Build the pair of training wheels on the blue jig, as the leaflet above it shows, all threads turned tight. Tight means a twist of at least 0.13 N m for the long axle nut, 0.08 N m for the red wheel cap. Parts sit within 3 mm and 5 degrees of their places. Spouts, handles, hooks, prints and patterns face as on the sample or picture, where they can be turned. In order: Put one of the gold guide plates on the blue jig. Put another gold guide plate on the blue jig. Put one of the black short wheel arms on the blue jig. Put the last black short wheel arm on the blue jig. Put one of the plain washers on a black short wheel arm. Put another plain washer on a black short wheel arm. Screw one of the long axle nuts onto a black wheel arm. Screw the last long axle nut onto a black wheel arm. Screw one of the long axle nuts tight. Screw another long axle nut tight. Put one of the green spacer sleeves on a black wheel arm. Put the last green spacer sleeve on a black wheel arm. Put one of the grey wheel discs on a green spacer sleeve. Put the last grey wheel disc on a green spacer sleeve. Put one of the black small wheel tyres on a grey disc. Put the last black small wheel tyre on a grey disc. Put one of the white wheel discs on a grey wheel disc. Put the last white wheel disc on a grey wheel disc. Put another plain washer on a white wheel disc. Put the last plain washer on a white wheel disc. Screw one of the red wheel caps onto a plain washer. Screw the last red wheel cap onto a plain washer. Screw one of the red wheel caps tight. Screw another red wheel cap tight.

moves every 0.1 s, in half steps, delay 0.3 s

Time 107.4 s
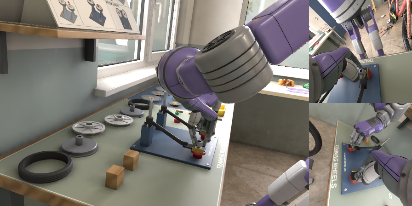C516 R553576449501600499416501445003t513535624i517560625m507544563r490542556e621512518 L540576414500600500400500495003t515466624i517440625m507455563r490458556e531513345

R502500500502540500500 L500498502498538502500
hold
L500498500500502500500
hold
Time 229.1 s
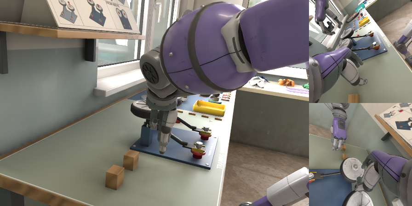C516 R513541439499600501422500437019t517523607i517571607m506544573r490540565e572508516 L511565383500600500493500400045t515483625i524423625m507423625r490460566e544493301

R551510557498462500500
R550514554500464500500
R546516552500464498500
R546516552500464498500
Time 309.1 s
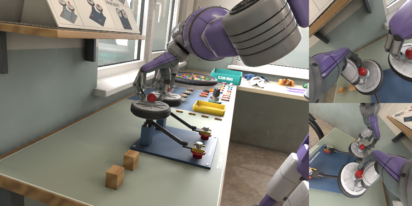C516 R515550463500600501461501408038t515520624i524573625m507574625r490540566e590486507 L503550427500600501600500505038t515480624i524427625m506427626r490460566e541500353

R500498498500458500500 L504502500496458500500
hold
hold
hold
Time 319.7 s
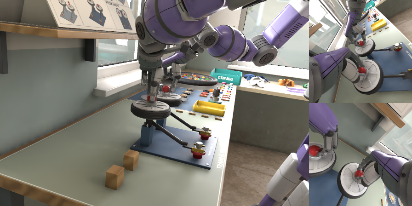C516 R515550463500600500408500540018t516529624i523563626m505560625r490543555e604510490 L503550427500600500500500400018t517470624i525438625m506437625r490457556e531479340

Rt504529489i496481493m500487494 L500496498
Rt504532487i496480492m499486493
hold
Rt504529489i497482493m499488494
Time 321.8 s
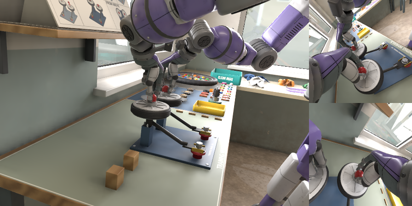C516 R515550463500600500440500580018t514528624i525562625m506561625r490543555e597514476 L502550427500600501462501408018t517470624i522436625m505439625r490457556e529481347

hold
Lt491468485
L504498498498512500500
L504498498498532500500
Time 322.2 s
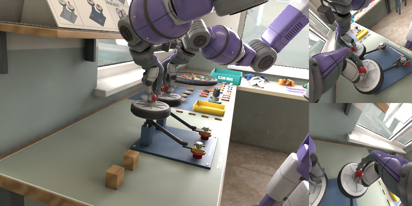C516 R515550462500600500449500586017t515529624i526562625m505561625r490543555e596514474 L502550427500600501461501408018t517470624i523436625m505439625r490457556e529481347

L504496498500534500500
L506496499500520500500
hold
Rt507532486i494479491m500487494
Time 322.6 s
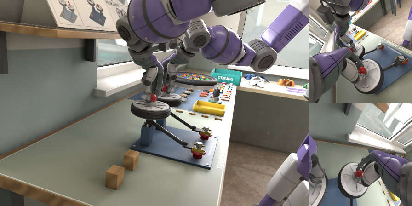C516 R515550462500600500449500586017t515529624i526562625m505561625r490543555e596514474 L502550427500600501450501413017t513469624i524435626m505440625r490457556e528481352

hold
Rt504517495i497489496m500493497 L506496497t496469486i497521492m501511494
Rt500501500i501500500m499500500
Rt500499500i501501500m500501500 Lt505475490i497521491
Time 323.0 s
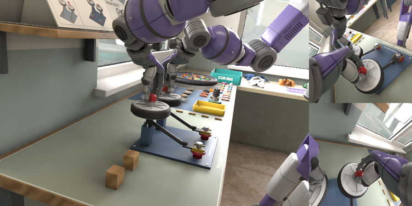C516 R515550462500600500449500586017t515529624i526562625m506561625r490543555e596514474 L502550427500600501446501416017t513470624i524435626m505441625r490457556e528481352

Rt500499500i501501500m500502500 Lt515485495i497517494m499513493
R500500500502478500500t500499500i500502500m500502500 Lt514489497
R500500500500442500500t500498500i500502500m500503500 Lt513489496m498515493
R500500500500418498500t500493500i499509500m500509500r500498504e539486580 Lt512492497i499511496m498515493
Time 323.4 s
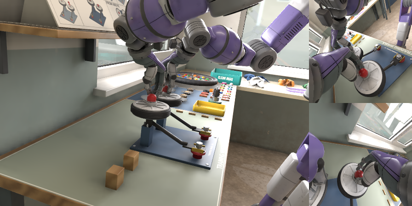C516 R515550462500600500449500586022t515527624i527564626m505562625r490543555e596514474 L503549429500600501445501416000t504448615i523443623m507443624r490457556e528481353

R500500500500406500500t500493500i498509500m501510500r500497506 Lt511496500i499509497m499513495r500500501
R500500500500406500500t500496500m501507500r500497507 Lt511500502i500507498m500511496
R500498498500406500500i498502500r500499506 Lt510505504i500504499m500509497r500501502
R500498498498406500500r500500504 Lt510509505i500502500m499506498r500501503
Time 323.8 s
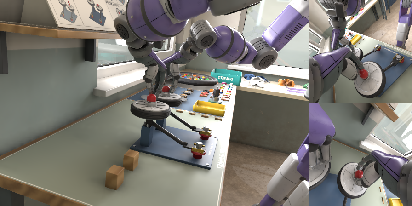C516 R515550463500600501417500556032t515522624i526570626m505569625r490542557e600513483 L503548429500600502445501417000t505448616i523444624m506443625r490457556e528481353

R500498500498406500500r500501503 Lt509510506r500501504
R498498500498428500500
R498498500498464500500r500500501 Lt509509505r500501503
Re497488510 Lm499508497
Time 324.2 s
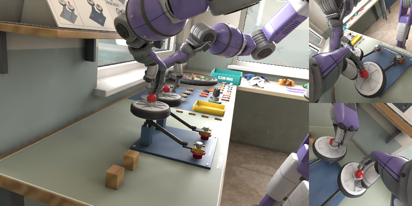C516 R516550462500600501402500480039t514520624i524574626m506573625r490540565e605502503 L503548429500600502445502417000t506449617i523444625m507442626r490458559e528481353

R498498500
Li500503499
hold
hold
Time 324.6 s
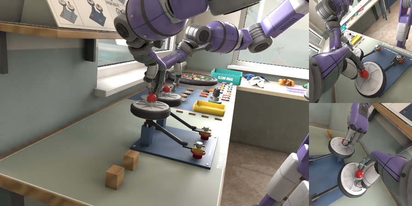C516 R515550462500600500406500465039t514520624i524573626m506573625r490540566e604499506 L503548429500600502444502417000t506448618i523444625m507442627r490459562e528481353

hold
R498498496
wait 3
Rt501505500i500494500m500495500
hold
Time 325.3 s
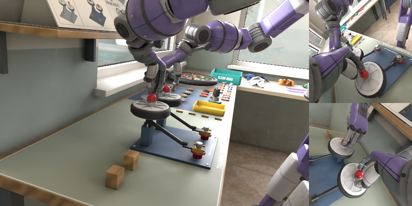C516 R515550462500600500406500465039t514520624i524573626m506573625r490540566e604498506 L503548429500600502444502417000t506449618i524444625m506442627r490459562e528481353

Rt500505500i500494500m500495500
Rt500504500i500493500m500495500
Rt500504500i500493500m500495500
Rt500504500i500493500m500495500
Rt500499500i500499499m500495500
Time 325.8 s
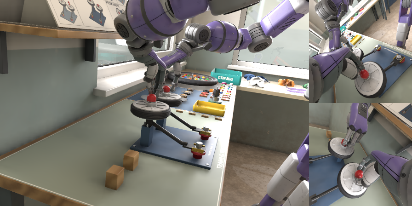C516 R515550462500600500406500465028t515525624i524567626m506568625r490540566e604498506 L503548429500600502444502417000t506449618i524444625m506442627r490459562e528481353

Rt500501500i499496499m500499500
Rt501514496i498490497m500494497r500500499
Rt503528491i497483495m499489495r500500497
Rt504535485i497479492m499484492
R500498498500504500500r500500497
R500498498500522502500t504527490i497482493m500488494r500500497
R500498498500540500500t504523492i496483494m500489495
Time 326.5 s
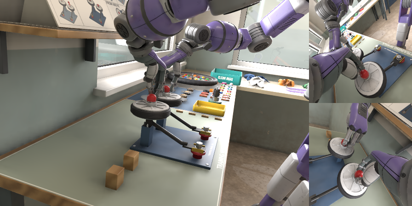C516 R515550462500600500406500465019t514528624i524563626m506562625r490540565e603498506 L503548429500600502444502417000t506449618i524444625m506442627r490459562e528481353

R500498498502548500500t505525491m500488495r500500497
R500500498502550500500t505529489i496481493m499486494
R500500498500552500500t505532487i496479492m499485493r500501497
R500498498500548500500t506534485i496478491m499484492
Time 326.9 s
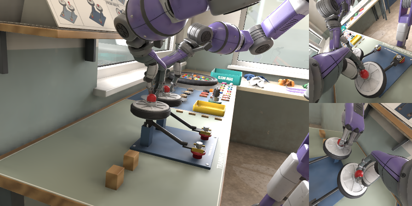C516 R515550462500600500401500484018t514529624i524562626m506562625r490540561e605502502 L503548429500600502444502417000t506449618i524444625m506442627r490459562e528481353

R500498498502530500500m500485493r500501498
R500498498502512500500r500501498
hold
Rt503527490i499481493m499489495r500501499
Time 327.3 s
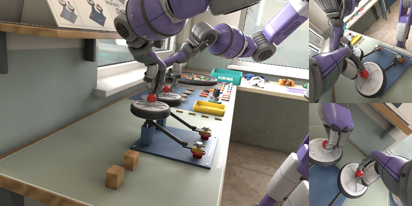C516 R515550462500600500401500516018t514529624i523563626m506562625r490541558e605507496 L503548429500600502444502417000t506449618i524444625m506442627r490459562e528481353

R500498498500502500500t502524492i499482494m499490496r500501499
R500498498500518500500
R498500498500534500500i497483494
R500500498500542500500
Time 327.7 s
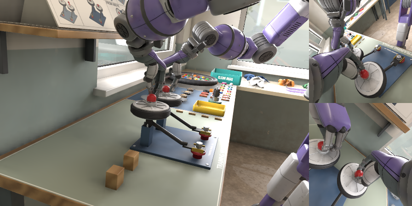C516 R515550463499600500402499522018t515529624i523563626m506562625r490542556e605508495 L503548429500600502444502417000t507449618i524444625m506442627r490459562e528481353

R500500498500542500500t504525491m500490495
R500500498500526500500t504526490i497483494m500489495r500500501e488506481
Rt505530488i497481493m500487494
Rt505525491i497484494m500490495
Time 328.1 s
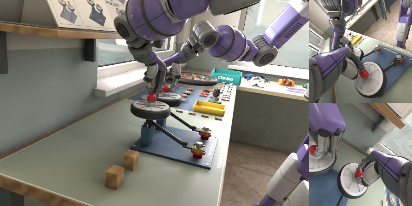C516 R515550462499600500409499541018t514529624i524562626m505562625r490543555e604511490 L503548429500600502444502417000t506449618i524444625m506442627r490459562e528481353

R498498498502500498500
hold
R500500498500500500500
R500500498
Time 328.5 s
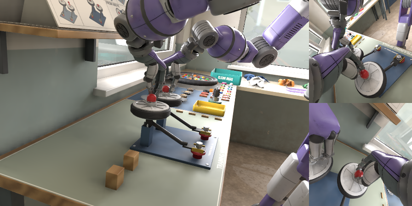C516 R515550463499600500414499552018t514529624i525562626m506562625r490543556e602511487 L503548429500600502444501417000t506449618i524444625m506442627r490459562e528481353

hold
R498498498500504500500
R498498498500518500500
R500500498500534500500
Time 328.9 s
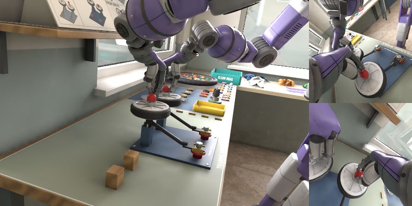C516 R515550463499600500414499552018t515529624i525562626m506562625r490543556e602512487 L503548429500600502444502417000t506449618i524444625m506442627r490459562e528481353

R500500496500544500500
R498498496502542500500i497483494
R498500498502526500500t504526490m500489495
Rt505530488i496481492m499487494
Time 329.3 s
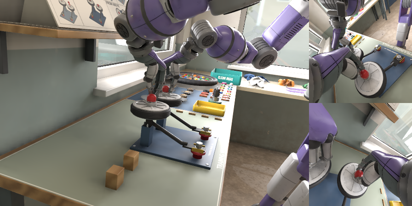C516 R515550463499600500425500566018t515529624i525562626m506562625r490543556e600513481 L503548429500600502444502417000t506449618i524444625m506442627r490459562e528481353

R500498498500502500500t506533486i496479492m499486493
Rt506526491i496483494m499489496r500500499
Rt506525491m500490496
R498500498500502500500
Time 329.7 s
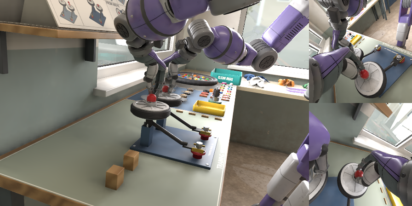C516 R515550462499600500436499577018t514529624i525562626m506562625r490543556e598514478 L503548429500600502444501417000t506449618i524444625m506442627r490459562e528481353

R498500498500516500500t505526490i497482493m500489495
R500500498500530500500t506530488i497480492m500488494
R498500498500524500500t506533486i496479491m499486493r500500501
Rt507535485i496478491m499485493
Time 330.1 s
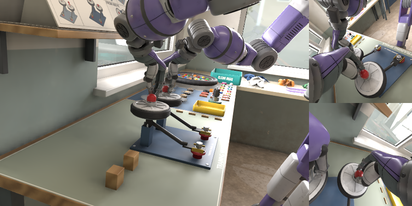C516 R515550462499600500437499577018t515529624i524562626m506562625r490543555e598514477 L503548429500600502444501417000t506449618i524444625m506442627r490459562e528481353

hold
hold
Rt505527490i495484494m500489495
Rt501510498i497495499m500497499
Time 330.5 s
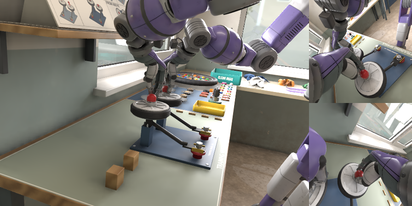C516 R515550462499600500449500586018t514529624i524562626m505561625r490543556e596514473 L503548429500600502444502417000t506449618i524444625m506442627r490459562e528481353

Rt499500500i499501500m500501500
R498500498500494500500t500499500i500501500m499501500
R498500498500462498500t500499500i500502500m499502500e517494540
R500500498502426498500t500498500i500502500m500502500
R500500498500410500500t500495499i500506499m500505499r500499501
R500500498500406500500t501492499i499510499m501509500r500499505e539470588
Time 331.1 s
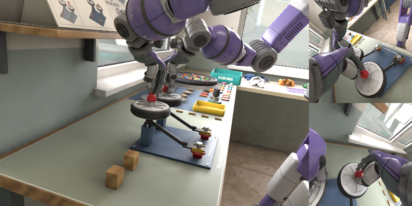C516 R515550462499600500444500583022t514527625i526563626m505563625r490543556e597514477 L503548429500600502444502417000t506449618i524444625m506442627r490459562e528481353

R500500498500406500500t501495500i498508499r500499505
R500500500498406500500r500499505
R500500498498406500500r500499505
R500498500498412500500t500501500r500499504
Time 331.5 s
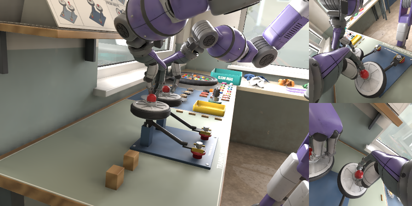C516 R515550462500600501408499540032t514522624i526569626m505568625r490542558e603510490 L503548429500600502444501417000t506449618i524444625m506442627r490459562e528481353

R498498500498446500500r500499503
hold
R500500498500496500500
hold
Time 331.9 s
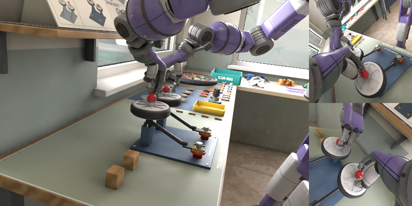C516 R515549462500600501405500468039t515520624i524574625m506573625r490541565e604499505 L503548429500600502444501417000t507449618i524444625m506442627r490459562e528481353

hold
R498502498t500503500i500498500m500497500
R498502496498502498500t500505500i500496500m500495500
Rm500495500
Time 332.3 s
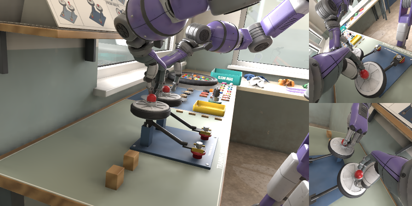C516 R515549462499600500407500464038t515520624i524574625m506573625r490540566e604498506 L503548429500600502444502417000t507449618i524444625m506442627r490459562e528481353

Rt500504500i500496500m500495500
Rt500504500i500496500m500495500
Rt500504500i500496500m500495500
Rt500504500i500496500m500495500
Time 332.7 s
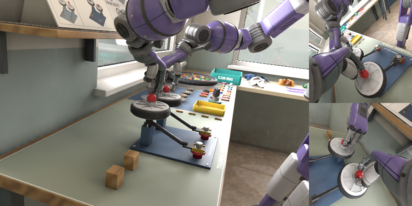C516 R515550462500600500406500465029t515525624i524570625m506568625r490540566e604499505 L503548429500600502444502417000t507449618i524444625m506442627r490459562e528481353

Rt500499500i500496500m500500499
Ri500496500
Ri500496500
Rt501508498i499498499m500496499
R500500500500504500500t502519495i498493497m500491497r500500498
